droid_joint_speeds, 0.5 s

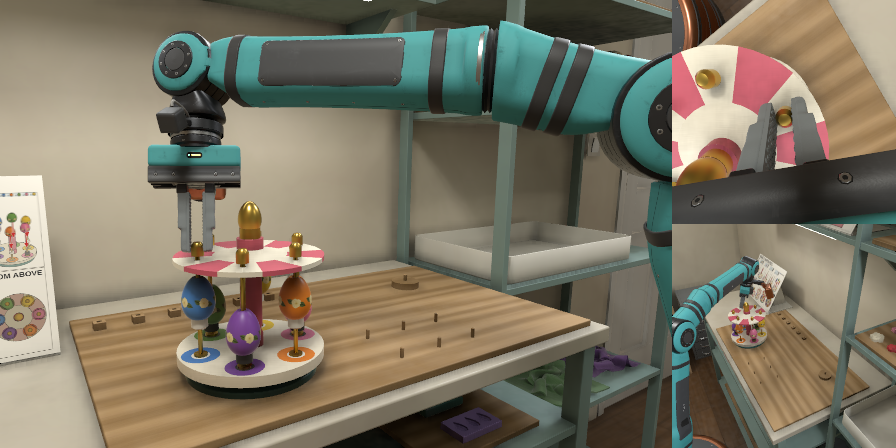R joints -59 12 76 14 99 62, 374 619 197, -27 1 -96, 4 100 0, 15. Base. Camera -261 583 318, 96 -22 -16, -22 -98 1

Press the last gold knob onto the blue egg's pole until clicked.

[0.00, 0.00, 0.04, 0.00, -0.04, -0.01, 1.00, 0.000, 0.000, 0.000]
